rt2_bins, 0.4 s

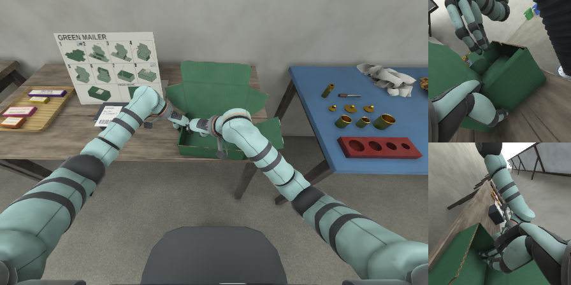R 485 62 893, 36 16 -92, 32 91 28, 22, tips 13 22 104, 18 56 106, 4 57 106. L 553 126 803, 0 -4 -100, 4 100 -4, 4, tips 12 -33 103, 16 -49 105, 3 -51 104. Base. Head 0 48. Camera 145 1 1340, 56 0 -83, 0 -100 0

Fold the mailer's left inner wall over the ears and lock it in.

0 125 165 123 157 171 120 186 128 128 128 128 128 128 128 128 128 128 128 128 128 128 128 255 128 128 128 128 128 128 128 128 128 128 128 128 128 128
